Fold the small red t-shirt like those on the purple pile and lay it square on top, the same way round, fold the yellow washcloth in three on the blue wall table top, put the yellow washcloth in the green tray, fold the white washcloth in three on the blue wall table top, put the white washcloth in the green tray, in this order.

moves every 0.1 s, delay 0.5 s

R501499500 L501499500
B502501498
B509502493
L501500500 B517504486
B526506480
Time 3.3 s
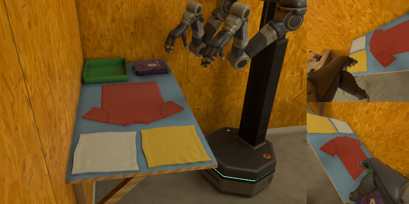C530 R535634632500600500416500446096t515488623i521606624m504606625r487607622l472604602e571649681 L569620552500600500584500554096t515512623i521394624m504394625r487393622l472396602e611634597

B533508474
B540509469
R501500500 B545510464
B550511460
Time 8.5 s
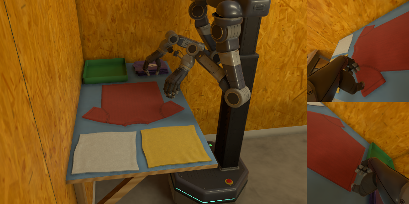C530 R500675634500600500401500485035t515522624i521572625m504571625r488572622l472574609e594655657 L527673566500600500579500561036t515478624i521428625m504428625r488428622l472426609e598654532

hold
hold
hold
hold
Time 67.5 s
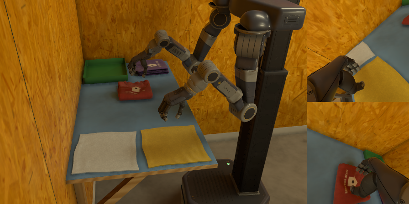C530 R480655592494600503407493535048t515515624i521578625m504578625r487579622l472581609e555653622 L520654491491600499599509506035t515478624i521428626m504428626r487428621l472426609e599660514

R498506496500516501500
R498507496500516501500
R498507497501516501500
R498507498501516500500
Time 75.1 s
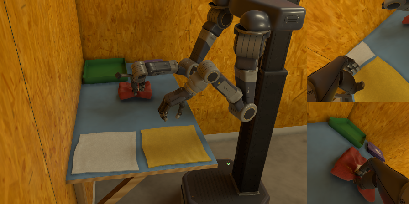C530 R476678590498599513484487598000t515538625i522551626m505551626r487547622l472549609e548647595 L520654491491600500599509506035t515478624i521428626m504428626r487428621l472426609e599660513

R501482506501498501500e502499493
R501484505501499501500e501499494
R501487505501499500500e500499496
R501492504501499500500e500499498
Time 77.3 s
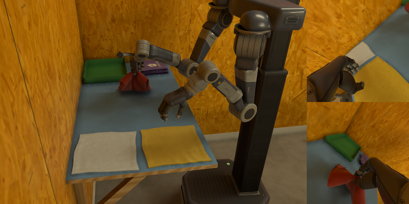C530 R475651598494598521474479594000t515538625i522551626m505551626r487547622l472549609e548645590 L520654491491600500599509506035t515478624i521428626m504428626r487428621l472426609e599660514

R503476516504490502500e507502493
R504477518504489502500e506504499
R504479519504488502500
R504482520504488502500
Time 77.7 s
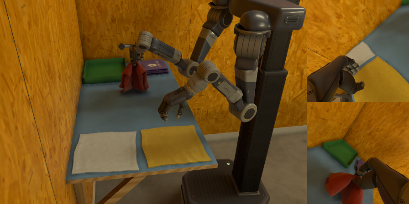C530 R475639603491596526468473591000t515538625i522551626m505551626r487547622l472549609e548644586 L519654491491600500599509506035t515478624i521428626m504428626r487428621l472426609e599660514

R504485521503488502500
R503488520503488502500
R503491520502489502500
R503493520501489502500
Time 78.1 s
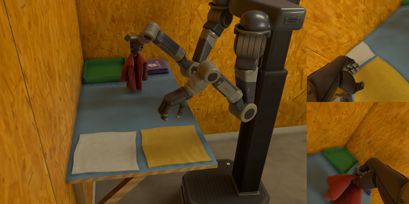C530 R476629611483594529454467582000t515538625i522551626m505551626r487547622l472549609e551645585 L520654491491600500599509506035t515478624i521428626m504428626r487428621l472426609e599660513

R503494520501489502500
R503495519501489502500
R503496518501490501500
R503497518501491501500
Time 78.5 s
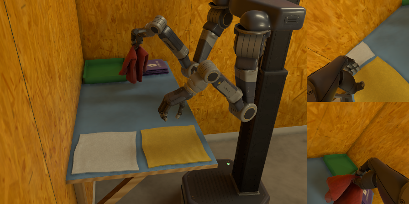C530 R477624620476593529441462571000t515538625i522551626m505550626r487547622l472549609e552648590 L520654491491600500599509506035t515478624i521428626m504428626r487428621l472426609e599660514

R503497516501492502500
R503498514501493501500
R502499512501494501500
R502500507
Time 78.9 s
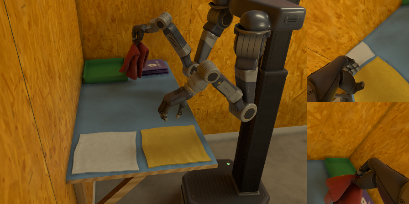C530 R477622628469592526430460560000t515538625i522551626m505550626r487547622l472549609e553650595 L520654491491600500599509506035t515478624i521428626m504428626r487428621l472426609e599660514

hold
R501499500
hold
R501499500500499500500
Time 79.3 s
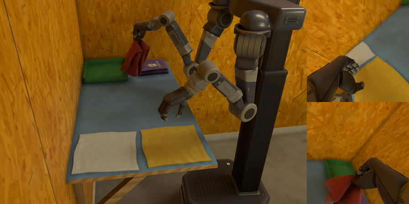C530 R478621634465591524425458551000t515538625i522551626m505550626r487547622l472549609e554652598 L520654491491600500599509506035t515478624i521428626m504428626r487428621l472426609e599660514

hold
hold
hold
hold
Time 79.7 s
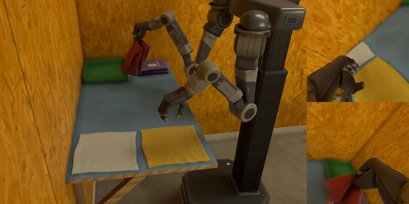C530 R478621635465591523425458550000t515538625i522551626m505550626r487547622l472549609e554652599 L520654491491600500599509506035t515478624i521428626m504428626r487428621l472426609e599660513

hold
hold
hold
hold
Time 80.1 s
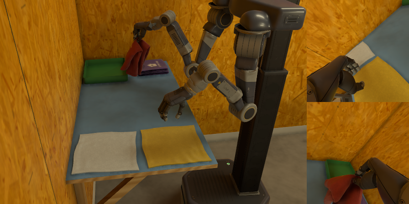C530 R478621635465591523424458550000t515538625i522551626m505550626r487547622l472549609e554652599 L520654491491600499599509506035t515478624i521428626m504428626r487428621l472426609e599660514

R504499495500497499500
R507499490500494498500
R509499487499492498500
R511500486499490498500
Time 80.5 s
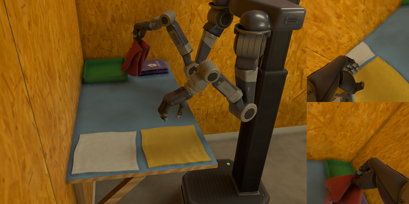C530 R478621635465591523424458550000t515538625i522551626m505550626r487547622l472549609e554652599 L520654491491600500599509506035t515478624i521428626m504428626r487428621l472426609e599660514

R512500485499489498500
R512501484498488497500
R512501483498487496500
R512501484499487496500
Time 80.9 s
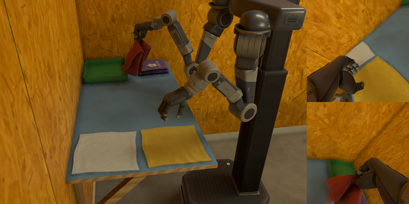C530 R480621631465592520420460544000t515538625i522551626m505550626r487547622l472549609e555652598 L520654491491600500599509506035t515478624i521428626m504428626r487428621l472426609e599660514

R512502484499487497500
R512503484498486496500
R512503484498487495500
R511504485499488494500
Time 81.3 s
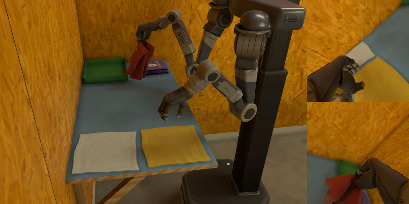C530 R485622623466593512411464529000t515538625i522551626m505550626r487547622l472549609e556653599 L520654491491600500599509506035t515478624i521428626m504428626r487428621l472426609e599660513

R510507487500488493500
R510509489500489493500
R509510490500490494500
R509511491500491494500
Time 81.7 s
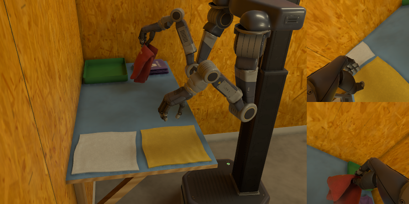C530 R490624615471596503405471509000t515538625i522551626m505550626r487547622l472549609e555652599 L520654491491600499599509506035t515478624i521428626m504428626r487428621l472426609e599660513

R508510493500492495500
R506508495500494496500
R504504497499497497500
hold
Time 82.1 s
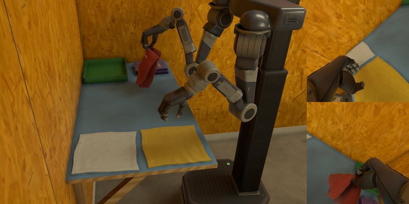C530 R494627610480598500402480494000t515538625i522551626m505550626r487547622l472549609e555652599 L519654491491600500599509506035t515478624i521428626m504428626r487428621l472426609e599660513

hold
hold
hold
hold
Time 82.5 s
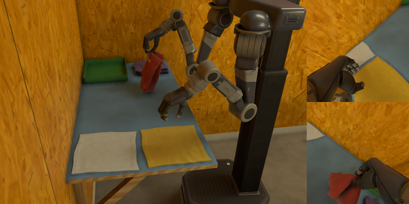C530 R497631607486599498402486486000t515538625i522551626m505550626r487547622l472549609e556653600 L520654491491600500599509506035t515478624i521428626m504428626r487428621l472426609e599660513

hold
hold
hold
hold
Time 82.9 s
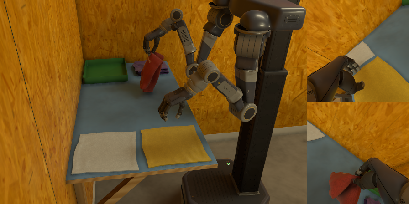C530 R497631607487599497402486486000t515538625i522551626m505550626r487547622l472549609e556653600 L520654491491600500599509506035t515478624i521428626m504428626r487428621l472426609e599660513

R497503500501500499500
R492508499501500497500
R489510498501499495500
R487509498501500495500
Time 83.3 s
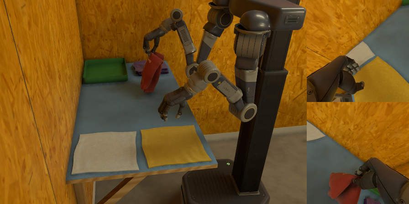C530 R497631607487599497402486486000t515538625i522551626m505550626r487547622l472549609e556653599 L520654491491600500599509506035t515478624i521428626m504428626r487428621l472426609e599660513

R485509498501500495500
R483508497501500495500
R481506497501500494500
R479506497501500494500e485490493
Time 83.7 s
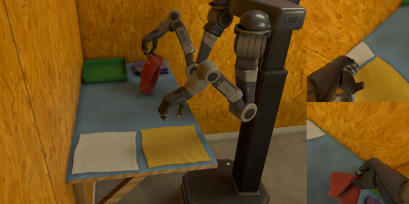C530 R494634607491600499402491485000t515538625i522551626m505550626r487547622l472549609e555652599 L520654491491600500599509506035t515478624i521428626m504428626r487428621l472426609e599660513

R477505497500500495500
R476505496501500495500
R476506497501500494500
R476508497501500494500
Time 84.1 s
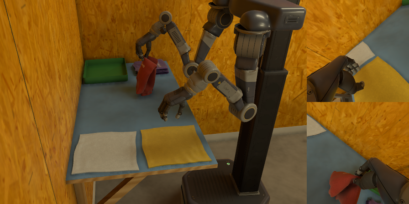C530 R486638606500600500401500485000t515538625i522551626m505550626r487547622l472549609e550650598 L520654491491600499599509506035t515478624i521428626m504428626r487428621l472426609e599660514

R477510497501500495500
R478511496501500496500
R479511496500500496500
R480512497500500496500
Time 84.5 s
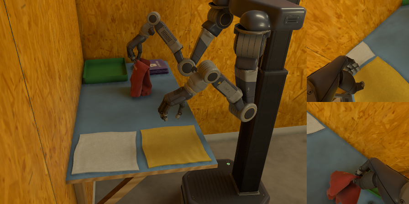C530 R475641604510599501402510485000t515538625i522551626m505550626r487547622l472549609e543645596 L520654491491600500599509506035t515478624i521428626m504428626r487428621l472426609e599660514

R481513498501500496500
R482514498501500496500
R485514498501500497500
R487513498500500498500
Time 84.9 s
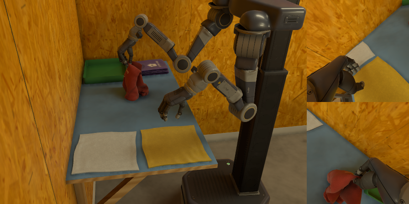C530 R465646603518598502403518485000t515538625i522551626m505550626r487547622l472549609e537640596 L520654491491600500599509506035t515478624i521428626m504428626r487428621l472426609e599660514

R488513498500500498500
R489513498500500498500
R492512499
R494509499501500499500
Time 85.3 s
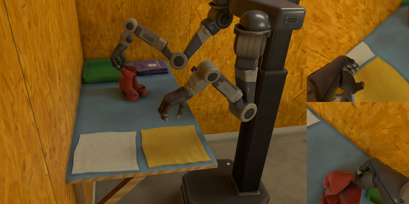C530 R456653601525597504404526485000t515538625i522551626m505550626r487547622l472549609e533636597 L519654491491600500599509506035t515478624i521428626m504428626r487428621l472426609e599660514

R497505499
hold
hold
hold
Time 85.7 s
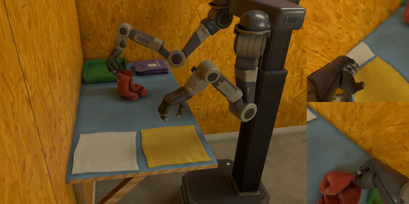C530 R452658601528596504405528485000t515538625i522551626m505550626r487547622l472549609e531634598 L519654491491600500599509506035t515478624i521428626m504428626r487428621l472426609e599660514

hold
hold
B500499500
R502499499 B501498501
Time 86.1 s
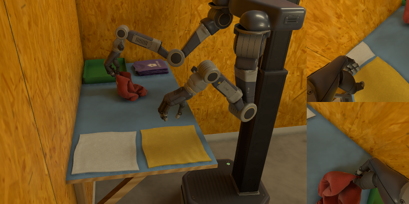C530 R451660601529596505405529486000t515538625i522551626m505550626r487547622l472549609e530633598 L520654491491600500599509506035t515478624i521428626m504428626r487428621l472426609e599660514

R503499498 B501497501
R503500497 B502496501
R504500496500501500500 B502494501
R504499496 B503493502
R505499496 B503492502
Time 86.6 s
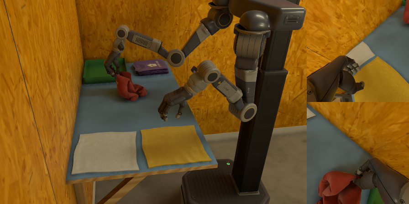C530 R451660600529596505405529486000t515538625i522551626m505550626r487547622l472549609e530634598 L519654492491600500599509507035t515478624i521428626m504428626r487428621l472426609e599660514

R505499495 B503492502
R506500493 B503491503
R507499492499501500500 B504489503
R507499492 B505488503
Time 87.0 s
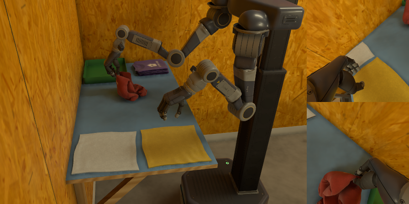C530 R451660600529596505405529486000t515538625i522551626m505550626r487547622l472549609e530635599 L519655493491600500599509507035t515478624i521428626m504428626r487428621l472426609e598660516

R507500493 B505488503
R507500492500501500500 B505488504
R508499491 B505487504
R508499490 B505486504
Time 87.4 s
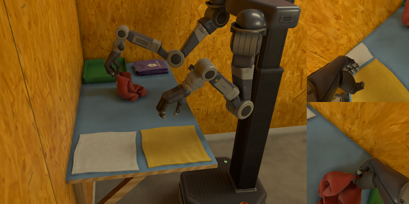C530 R451660600529596504405529486000t515538625i522551626m505550626r487547622l472549609e530636601 L517655497491600499599509508035t515478624i521428626m504428626r487428621l472426609e596660520

R508499490 B506485504
R509499490500501499500 B506485504
R508500491 B506485504
R509500490500501500500 B506485504
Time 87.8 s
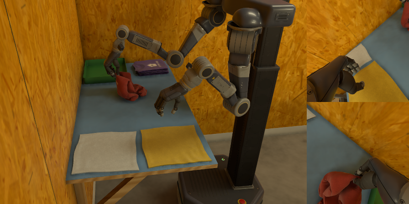C530 R451660600529596504405529486000t515538625i522551626m505550626r487547622l472549609e529638604 L515655501491600499599509509035t515478624i521428626m504428626r487428621l472426609e594660526

R509499489 B506485504
R509499489 B506484504
R509499489500501500500 B506484504
R508500491 B506485504
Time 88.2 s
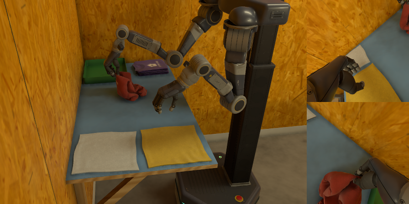C530 R451660600529595504406530486000t515538625i522551626m505550626r487547622l472549609e528639608 L513654507491600499599509510035t515478624i521428626m504428626r487428621l472426609e592660532

R508500491 B505486504
R508499490500501500500 B505486504
R509499490 B506486504
R508499490 B506486504
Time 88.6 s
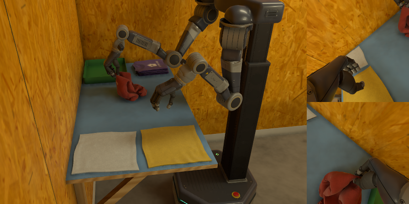C530 R451660600529596504405529486000t515538625i522551626m505550626r487547622l472549609e527640612 L510654513491600499599509511035t515478624i521428626m504428626r487428621l472426609e589660538

R507500492 B505487503
R507500492500501500500 B504488503
R507499492 B504488503
R507499493 B504489503
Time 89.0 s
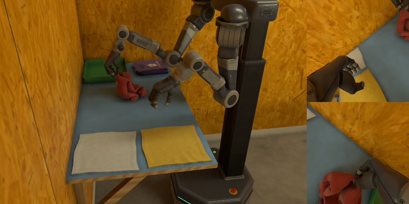C530 R451660599529596504405529486000t515538625i522551626m505550626r487547622l472549609e526642616 L509654517491600499599509513035t515478624i521428626m504428626r487428621l472426609e586660544

R506499494 B504491503
R505499494 B504492502
R505499494500501500500 B503492502
R504500496 B503493502
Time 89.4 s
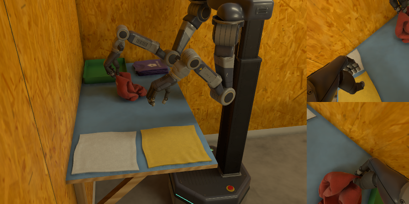C530 R451660599529596505405529486000t515538625i522551626m505550626r487547622l472549609e525642619 L506654522491600499599509513035t515478624i521428626m504428626r487428621l472426609e584660550

R504499497 B502494502
R503499497 B501495501
R503499498 B501497501
R502499499 B501498500
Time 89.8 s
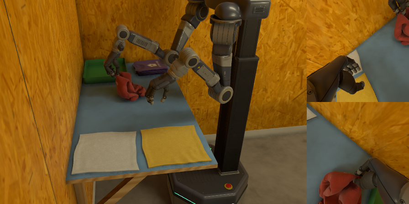C530 R451660599529596505405529486000t515538625i522551626m505550626r487547622l472549609e523643621 L505655525491600499599509514035t515478624i521428626m504428626r487428621l472426609e582660553

hold
hold
hold
hold
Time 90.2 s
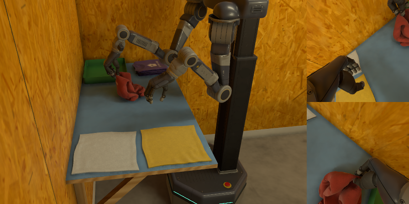C530 R451660599529596504405529486000t515538625i522551626m505550626r487547622l472549609e523643623 L504654526491600499599509515035t515478624i521428626m504428626r487428621l472426609e581660555

R496502500500500499500
R491504499500500497500
R488506499500500496500
R487508499501500496500
R487510499501500496500
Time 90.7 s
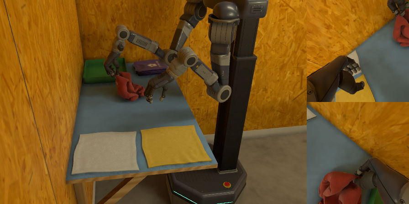C530 R451660599529596505405529486000t515538625i522551626m505550626r487547622l472549609e523643623 L504654527491600499599509515035t515478624i521428626m504428626r487428621l472426609e581660555

R486511498500500496500
R486513498500500496500
R486514499500500497500
R487515499500500497500
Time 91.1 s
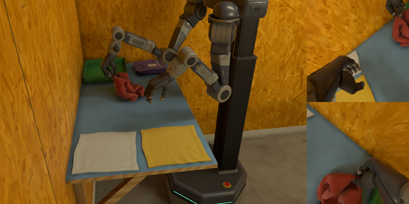C530 R445663599534594505407535486000t515538625i522551626m505550626r487547622l472549609e518639622 L504655526491600499599509515035t515478624i521428626m504428626r487428621l472426609e581660555

R488516499500500497500
R490517499501500497500
R492516499501501498500
R494515499500501499500
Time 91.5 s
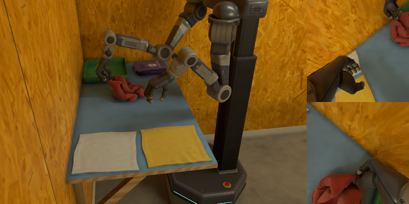C530 R438670598541591506410541486000t515539625i522551626m505550626r487547622l472549609e512634622 L504655526491600499599509515035t515478624i521428626m504428626r487428621l472426609e581660555

R496514500500500499500
R497513500
R498510500
R500506501
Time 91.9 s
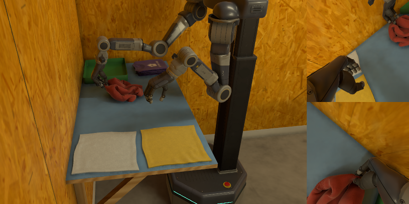C530 R434676597545589507412546487000t515539625i522551626m505550626r487547622l472549609e507628622 L504654526491600499599509515035t515478624i521428626m504428626r487428621l472426609e581660555

hold
hold
hold
hold
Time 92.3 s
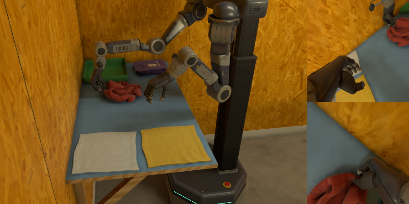C530 R432682596546588507413547487000t515539625i522551626m505550626r487547622l472549609e505626623 L504654527491600499599509515035t515478624i521428626m504428626r487428621l472426609e581660555

hold
R500499501
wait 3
Rt504531485i497482492m500492495r500502500l500502500
Rt502515493i499495497m499502498r500510501l499508501
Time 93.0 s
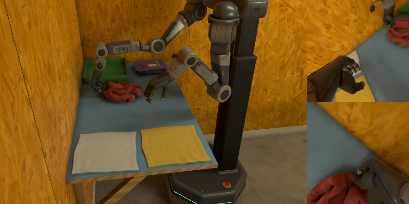C530 R432683597546588507412547487000t515539625i522551626m505550626r487547622l472549609e505626623 L504654526491600499599509515035t515478624i521428626m504428626r487428621l472426609e581660555

Rt501496498i499510499m500512499r500514500l499514501
Rt500488500i498515500m500511500r500515500l500515500
Rt501485501i499515499m500513500l501509499
Rt500490501i499509500m500507500r500507500l501507499
Rt500497500i500502500
hold
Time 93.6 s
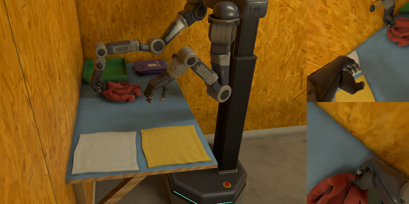C530 R432683597546589507412547487000t514539624i522553626m504554625r487553622l471554610e505626623 L504654526491600499599509515035t515478624i521428626m504428626r487428621l472426609e581660555

Rt500501500
hold
hold
hold
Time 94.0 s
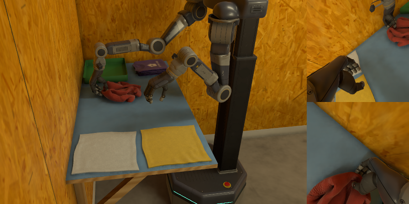C530 R432683597546588507412547487027t515526624i521568625m504567625r487567622l472568609e505626623 L504654526491600499599509515035t515478624i521428626m504428626r487428621l472426609e581660555

R501499501500500501500
R499498500499500503500
R497496499499500506500
R497494500499500508500
R498493500499500509500
R499490501498500509500
R499486502498500510500
